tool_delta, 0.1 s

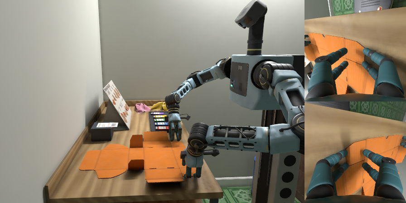R 123 463 1165, 4 84 -54, 6 -54 -84, 33, tips 18 -24 131, 19 25 131, -19 25 131, -19 -25 131. L 146 462 836, -4 84 54, 6 54 -84, 34, tips 19 25 131, 19 -25 131, -19 -25 131, -19 25 131. Base. Camera 490, 0 22 98, 100 1 0

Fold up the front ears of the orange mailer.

R500504503500500500501t500499501i500500500m500500500r500500501 L500495504500500500501t500501500i500500500m500500500r500500501 B500500500
